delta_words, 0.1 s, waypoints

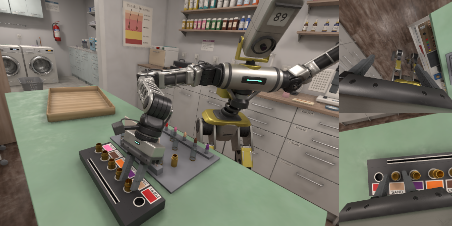R -74 341 352, -27 91 -32, -76 0 65, 36. L 644 93 588, 0 100 0, -100 0 -6, 110. Base. Camera 398, 3 37 93, 100 -9 0

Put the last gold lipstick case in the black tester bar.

R right 8 up 77 away 8 L right 0 B500500500
